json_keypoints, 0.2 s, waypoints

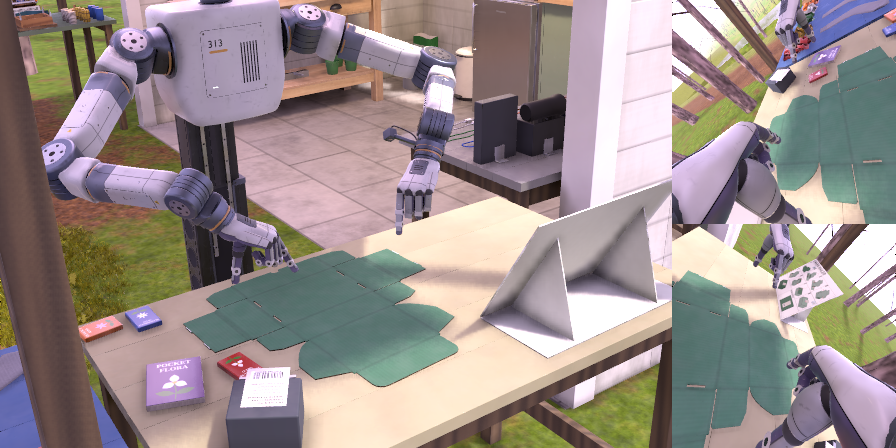R 583 -182 171, 4 10 -99, 41 91 10, 70, tips 15 -12 123, 15 104 124, 6 43 74, -10 39 65, -21 39 59. L 560 182 172, 5 -9 -99, -53 84 -10, 71, tips 15 12 123, 15 -106 124, 6 -43 75, -10 -40 66, -21 -39 59. Base. Camera 1866 -770 880, -79 46 -40, 52 85 -5
{"right": {"points": [577.4, -193.7, 290.8, 564.1, -223.2, 166.7, 601.1, -141.3, 176.2], "thumb": [15.2, -11.6, 123.1], "index": [15.2, 104.4, 124.2], "middle": [6.2, 43.1, 73.9], "ring": [-9.6, 39.2, 65.3], "little": [-21.4, 38.7, 58.7]}, "left": {"points": [553.4, 192.0, 291.3, 535.2, 220.1, 167.3, 583.8, 143.2, 176.5], "thumb": [15.0, 12.0, 122.9], "index": [15.3, -105.6, 123.7], "middle": [5.9, -43.2, 74.6], "ring": [-10.0, -39.8, 65.9], "little": [-21.1, -39.2, 59.5]}, "base": [0.0, 0.0, 0.000]}

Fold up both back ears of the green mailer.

{"right": {"points": [576.7, -193.0, 279.8, 566.7, -215.2, 156.6, 597.2, -147.8, 164.4], "thumb": [15.3, 3.4, 124.1], "index": [15.2, 92.4, 125.2], "middle": [6.4, 42.4, 73.2], "ring": [-9.6, 39.3, 65.8], "little": [-21.3, 39.3, 60.0]}, "left": {"points": [552.7, 191.3, 280.3, 539.5, 211.4, 157.3, 578.0, 150.4, 164.5], "thumb": [15.0, -4.0, 123.9], "index": [15.3, -88.6, 123.7], "middle": [5.9, -43.2, 74.7], "ring": [-10.0, -40.0, 65.1], "little": [-20.7, -39.2, 59.6]}, "base": [0.0, 0.2, 0.000]}
